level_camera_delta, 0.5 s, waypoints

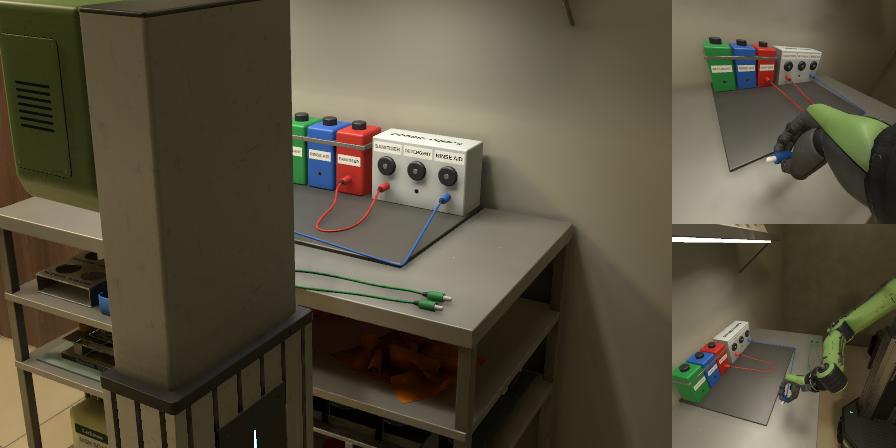R -264 575 1695, -5 91 42, 98 -3 20, 8, tips 5 39 122, 25 56 125, 7 68 127, -10 43 56. Base. Camera 654, 0 35 94, 100 0 0

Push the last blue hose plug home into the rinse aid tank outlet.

R496500502501499501492t512525489i497487494m498479491r500500500 B572496435
